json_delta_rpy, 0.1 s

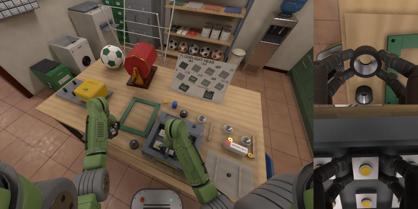R 351 -75 69, 0 0 -100, 41 91 0, 42, tips 19 -29 146, 18 28 147, -18 28 146, -18 -29 146. L 458 268 83, 1 0 -100, 91 -41 1, 36, tips 19 26 146, 18 -26 146, -18 -26 146, -18 26 146. Base. Head 0 52. Camera 108 1 789, 62 0 -78, 0 -100 0

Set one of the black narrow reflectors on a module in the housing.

{"right": {"grip": 0.35, "index": {"index_x": 0.0, "index_y": 2.1, "index_z": 0.3}, "middle": {"middle_x": 0.0, "middle_y": 2.3, "middle_z": 0.3}, "ring": {"ring_x": 0.0, "ring_y": -1.5, "ring_z": 0.3}}, "left": {"grip": 0.17, "index": {"index_x": 0.0, "index_y": 1.2, "index_z": 0.8}, "ring": {"ring_x": 0.0, "ring_y": -1.2, "ring_z": -0.1}}}
